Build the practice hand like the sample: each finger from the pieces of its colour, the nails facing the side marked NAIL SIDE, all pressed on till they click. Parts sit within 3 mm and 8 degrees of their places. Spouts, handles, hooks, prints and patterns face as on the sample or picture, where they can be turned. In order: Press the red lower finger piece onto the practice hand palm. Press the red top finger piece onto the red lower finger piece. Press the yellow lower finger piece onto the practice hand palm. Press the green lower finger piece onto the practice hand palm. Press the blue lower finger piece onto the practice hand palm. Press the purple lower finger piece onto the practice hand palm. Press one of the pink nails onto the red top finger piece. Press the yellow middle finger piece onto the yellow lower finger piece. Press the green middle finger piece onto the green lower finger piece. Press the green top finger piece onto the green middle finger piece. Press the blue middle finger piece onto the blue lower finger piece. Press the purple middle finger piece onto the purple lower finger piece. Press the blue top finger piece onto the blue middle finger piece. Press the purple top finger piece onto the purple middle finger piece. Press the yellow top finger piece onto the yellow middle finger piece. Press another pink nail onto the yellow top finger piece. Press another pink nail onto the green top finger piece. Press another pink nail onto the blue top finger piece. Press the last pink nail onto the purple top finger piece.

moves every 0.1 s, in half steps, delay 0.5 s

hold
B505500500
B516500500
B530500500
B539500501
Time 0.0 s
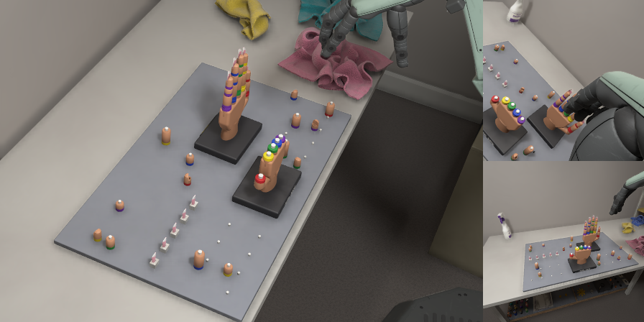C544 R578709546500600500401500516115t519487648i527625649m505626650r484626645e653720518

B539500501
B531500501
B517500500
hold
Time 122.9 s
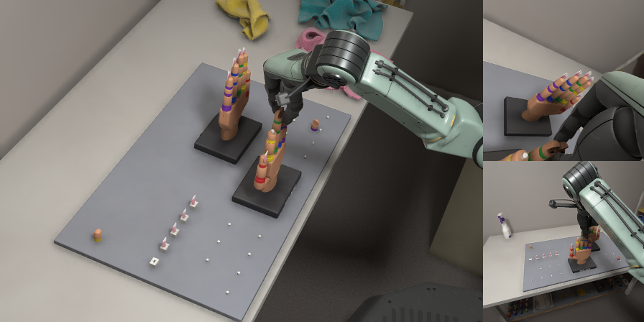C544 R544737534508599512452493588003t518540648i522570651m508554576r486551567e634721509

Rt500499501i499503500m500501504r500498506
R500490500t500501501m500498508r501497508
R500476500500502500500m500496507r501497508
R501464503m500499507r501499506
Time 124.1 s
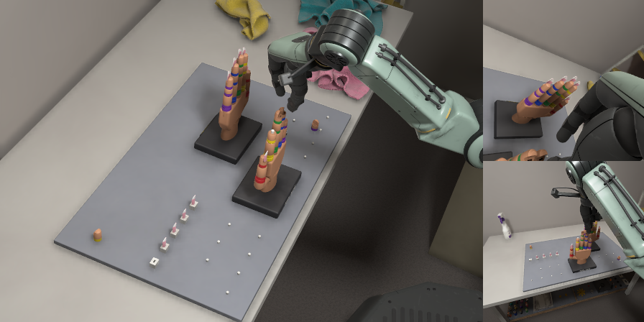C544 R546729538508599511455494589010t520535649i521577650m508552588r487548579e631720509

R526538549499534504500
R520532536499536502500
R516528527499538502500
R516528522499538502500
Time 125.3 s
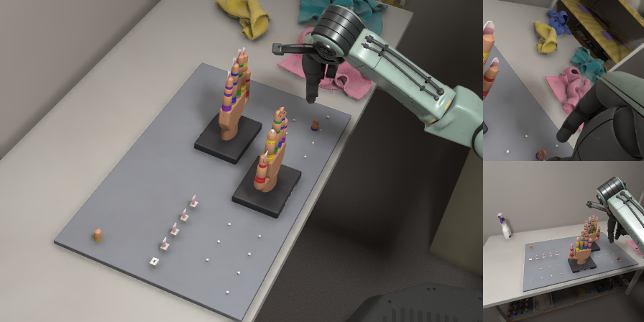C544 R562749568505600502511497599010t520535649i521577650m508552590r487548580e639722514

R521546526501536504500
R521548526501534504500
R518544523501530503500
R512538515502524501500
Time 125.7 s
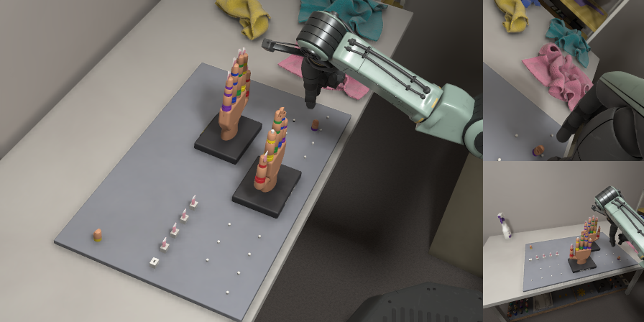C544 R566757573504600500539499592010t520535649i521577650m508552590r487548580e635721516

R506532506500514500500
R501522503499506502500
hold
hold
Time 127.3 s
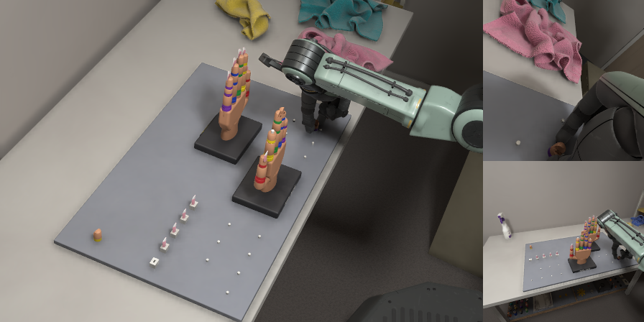C544 R571781580500600500569500572005t520538649i521573651m508552590r487548580e631720519

Rt501515495i502485495
Rt502516495m500500496r500500496
Rm500500496r500500497
R500498500m500500496r500500497
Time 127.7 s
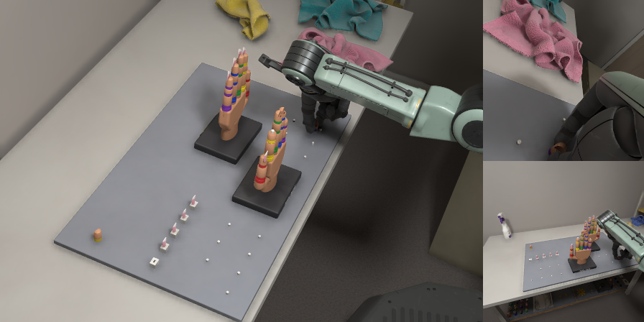C544 R571781580500600500569500572002t520540649i522570651m508552590r487548580e631720519

R500488500500496500500m500500496r500501497
R500476500500492500500
R499472496500484500500m500500496r500501497
R496470492500476500500
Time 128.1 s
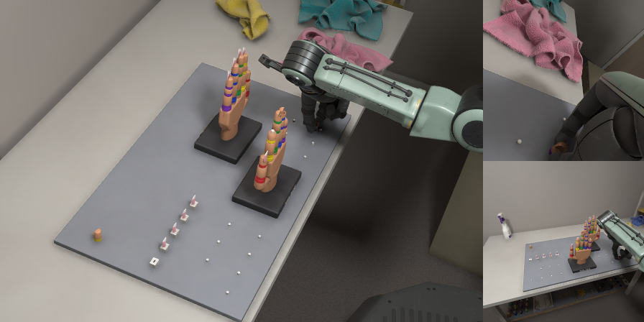C544 R571781580500600500569500572000t519541648i521569650m508552585r487548575e631720519

R495468490500470500500m500501497r500501497
R492462487500466500500
R489458482500464500500
R488456479500464500500t503514496m500501499r500502499
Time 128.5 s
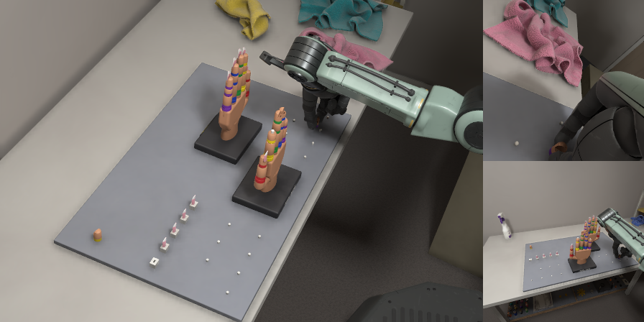C544 R571778580500600500566500575000t519542648i521569650m508552580r487549571e632720519

R485454476500464500500
R482452471500464500500
R480448466500464500500
R475444460500464500500
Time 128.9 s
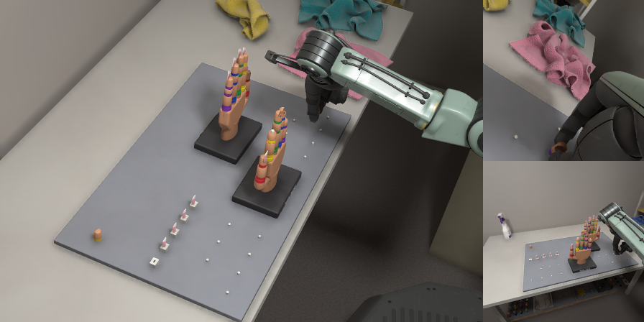C544 R569770577500600500546500589000t519542648i521569650m508553577r487550568e637721516

R470438452500464500500
R466436444500464500500
R465438442497466501500
R465444442497466501500
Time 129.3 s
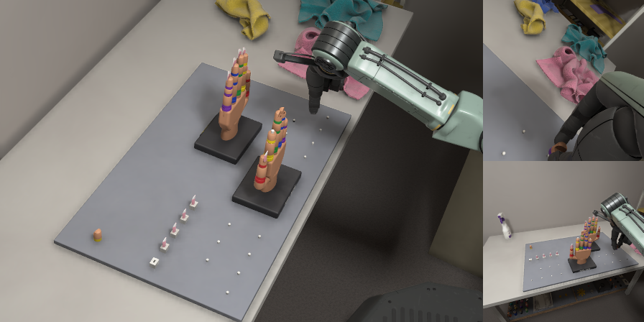C544 R566759571501600500520500598001t520541648i521569650m508554576r487552567e642722513

R467452447498464499500
R471462454498464499500
R477472463498464499500
R481480468499464502500
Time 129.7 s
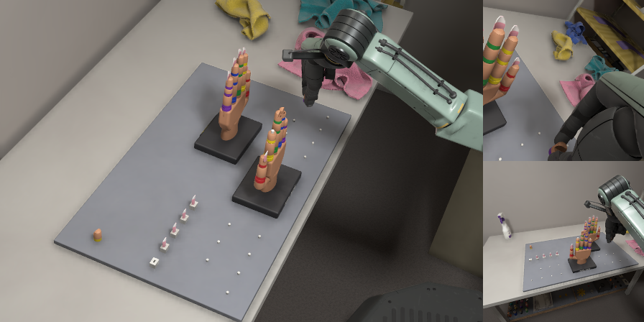C544 R559746560500600501492499600001t520541648i521569650m508554576r487552567e643722512

R485486476499464502500
R488492479498464499500
R489496482498464499500
R492498485499466502500
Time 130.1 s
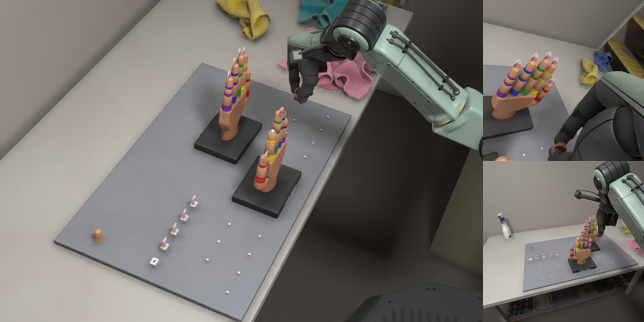C544 R552736549501600500466500594001t520541648i521569650m508554576r487552567e640722512

R494500487499466502500
R494502487499464502500
R495504490499464502500
R494506492498466499500
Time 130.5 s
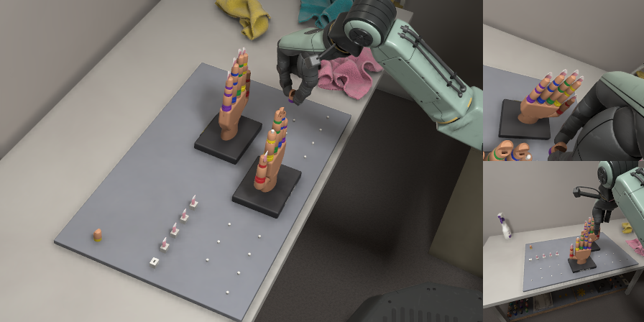C544 R549733544501600500441500581001t520541648i521569650m508554576r487552567e642722512

R496508494498470499500
R496512494499474502500
R499518496499482502500
R501522498500490500500
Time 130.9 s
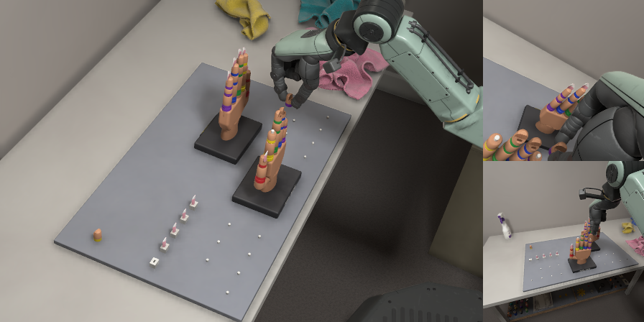C544 R548733541500600500422500562001t520541648i521569650m508554576r487552567e645722512

hold
R500504500
hold
Rt503515496
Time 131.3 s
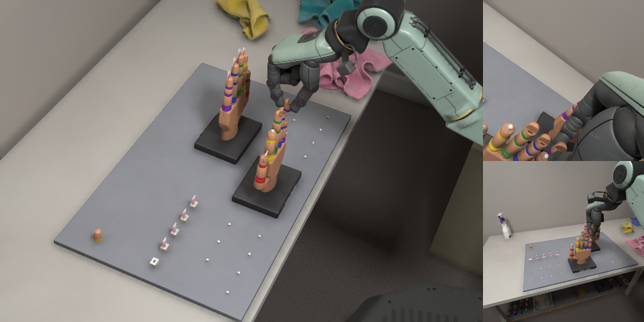C544 R547736539500600500410500543001t520541648i521569650m508554576r487552567e647722512

R500500500
R500504500503506505500
R500506500504512508500
R500506500504510506500
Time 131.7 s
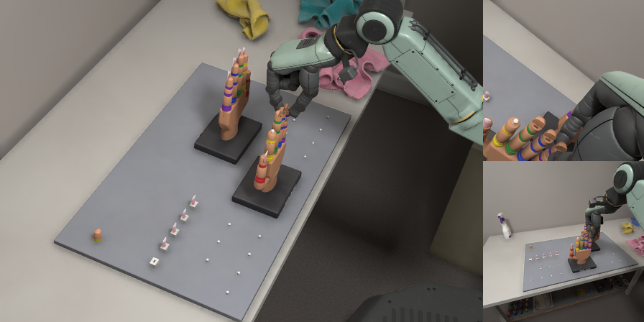C544 R547738539500600500409500541001t520541648i521569650m508554576r487552567e648722511

R500506500
R500508500
R499510502
R500514500
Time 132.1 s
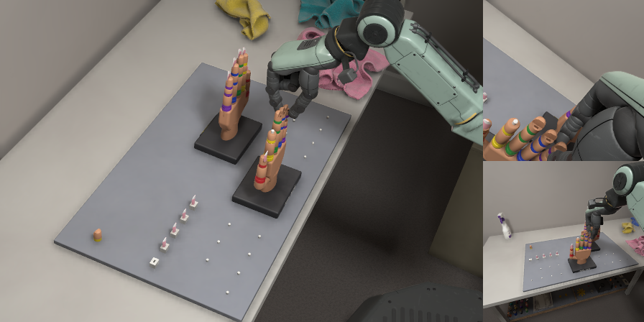C544 R547739539498600501410498544001t520541649i521569650m508554576r487552567e650722511

R500518500
R500522500501504498500
R500526500499508497500
R500524500499506497500
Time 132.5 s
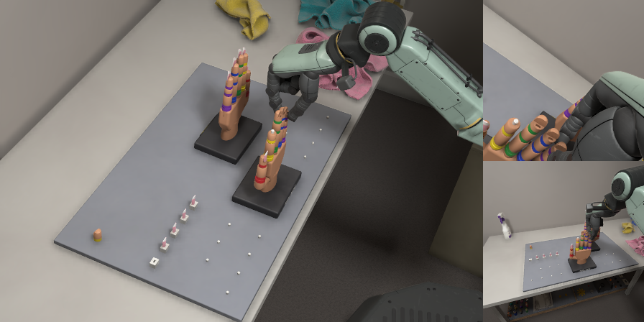C544 R547740539497600503412496546001t520541649i521569650m508554576r487552567e652722510

Rt501515495i503485495
hold
hold
R500510500t502511497i501489496
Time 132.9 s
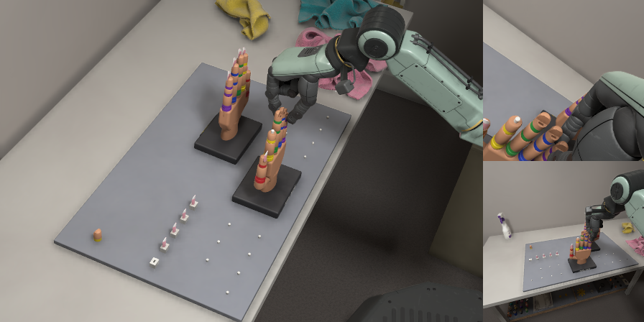C544 R546742540496600503413495548001t520541649i522569650m508554576r487552567e653722510

R500504500t501503499i500496499
R500504500t501499500i499500500
Ri500501500
Rt501500500
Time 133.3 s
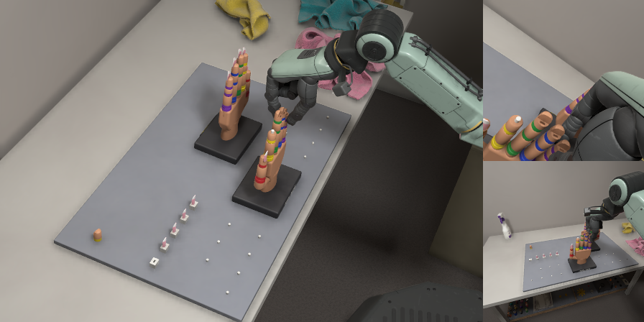C544 R546743540497600503413496550001t518542648i523569650m508554576r487552567e653722510

Rt500499500i500501500
Rt500497500i500503500
Rt500494500i499507499m500499503r500498503
Rt501496500m500497505r500497507
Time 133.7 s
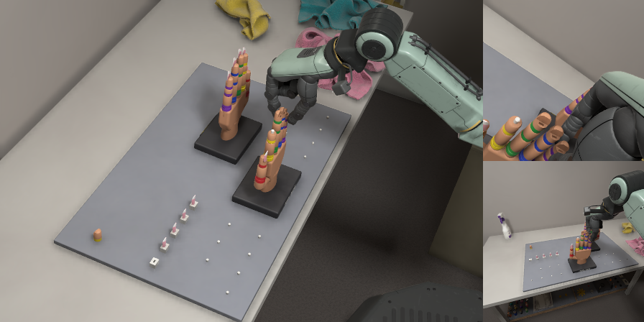C544 R546742540497600503413496550003t518540648i522570650m508554576r487552567e653722510

Rt501499500i499504500m500499508r500497508
R500488500r500498507
R500472500i499501500m500501508r500499506
R498452499i500499500m500500503r500500504
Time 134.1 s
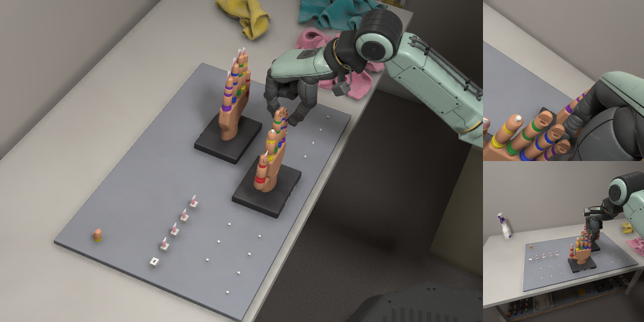C544 R546743540497600503413496550006t518538648i522572650m508554576r487552567e653722510

R496436499500498500500m500500503
R489436496500494500500m500500502
R475448492498488499500
R453468482499482497500
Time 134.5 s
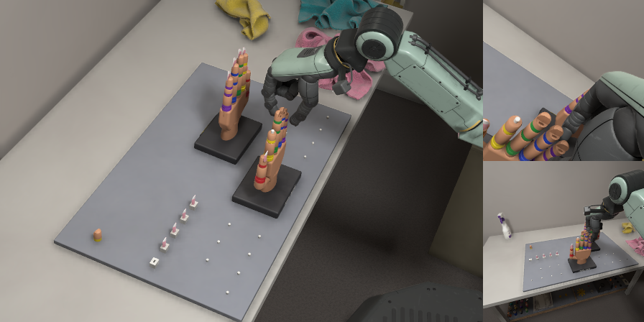C544 R547741540497600503413496550010t519535648i521578650m508552584r487548576e653722510

R431486473499476497500
R417506464499474497500
R413522458498474499500
R417534453500476500500
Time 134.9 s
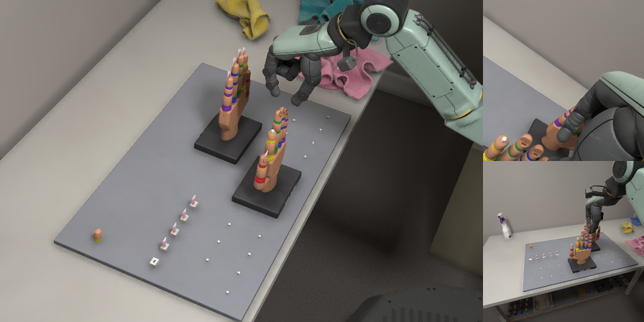C544 R545729539497600502412496547010t519535648i521577650m508552589r487548579e645722512

R419540452499478502500
R420546450497480501500
R420550450497484501500
R422552450499486502500
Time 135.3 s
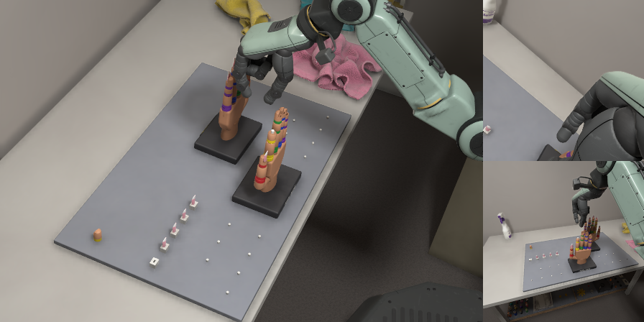C544 R529727532499600501405498531010t519535648i521577650m508552589r487548580e631720514

R422552450499488502500
R424550451499492502500
R424550451499494502500
R421552452499496502500
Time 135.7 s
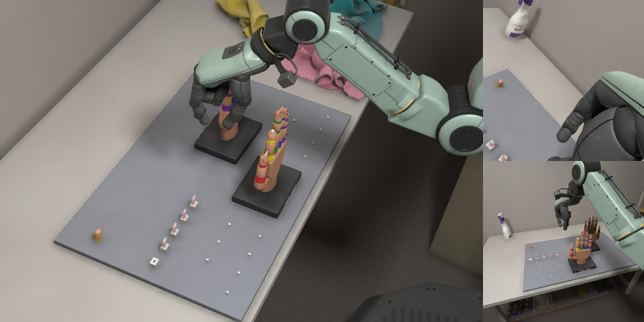C544 R512736522500600500401500515010t519535648i521577650m508552589r487548580e620718514

R423552453499496502500
R427548454
R431544460499498502500
R439540463
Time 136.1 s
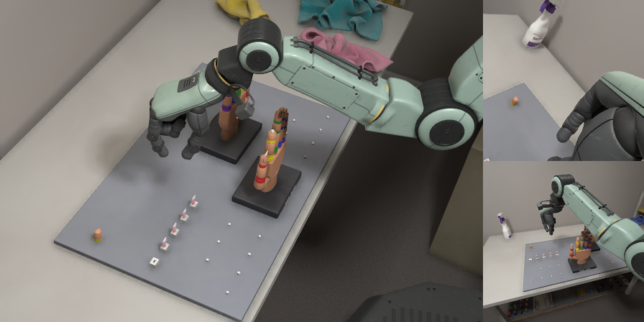C544 R494747511500600500400500507010t519536648i521577650m508552589r487548580e609713512

R445536469
R453532471499498502500
R465524480
R477518488
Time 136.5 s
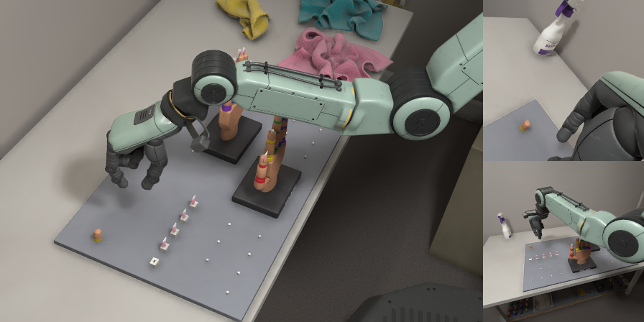C544 R478757501501600500400501504010t519536648i521577650m508552589r487548580e595706508

R489510494
hold
hold
R500500500
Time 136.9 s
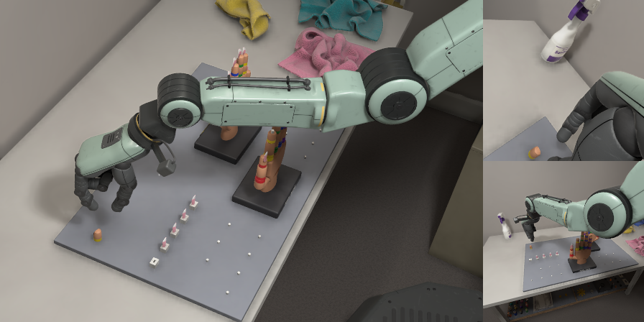C544 R466764494502600500400502502010t519536648i521577650m508552589r487548580e582695505

R500502500
R500512500e502514501
R500526500e502530501
R500536500e502538501
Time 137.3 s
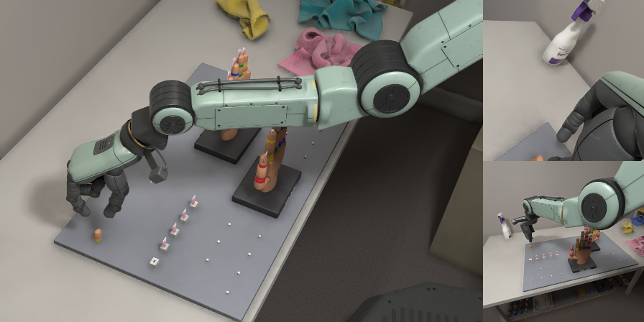C544 R464766493501600500400501502010t519536648i521577650m508552589r487548580e578691504

R500532500e502534501
R500518500e502520501
hold
hold
hold
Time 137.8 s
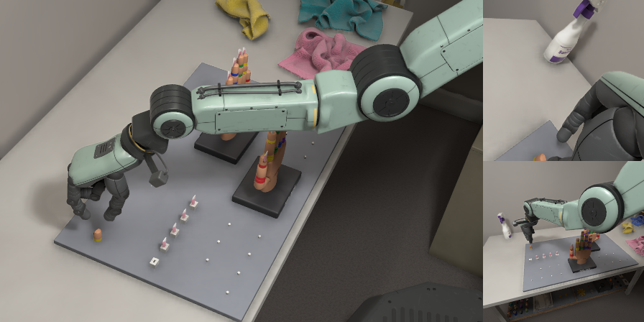C544 R464769493501600500400501503010t519536648i521577650m508552589r487548580e578695504

hold
R500514500
R500526500500502500500
R502530501500504500500
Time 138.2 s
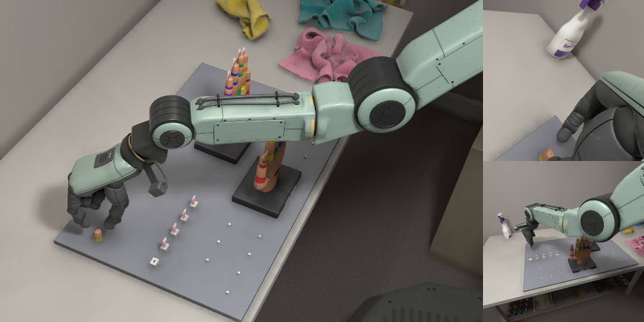C544 R464774493501600500400501503010t519536648i521577650m508552589r487548580e578699504

R500528500t500501500i500499500
R502522501t500504500i500496500
R501512503
Rt500504500i500495500
